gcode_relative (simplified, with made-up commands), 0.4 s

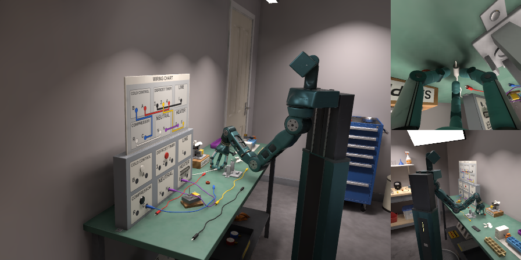R 315 -432 871, 41 16 -90, 39 86 33, 24, tips 0 -22 151, 14 8 151, -19 11 152. Base. Camera 1097 1208 1504, -35 -91 -21, -93 35 3

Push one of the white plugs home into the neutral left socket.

G91 G1 X0.0 Y0.0 Z0.0 A0.0 B0.0 C0.0 S34.5
M100 (thumb) 0.0 -3.5 4.1
M100 (index) -0.2 0.1 0.8
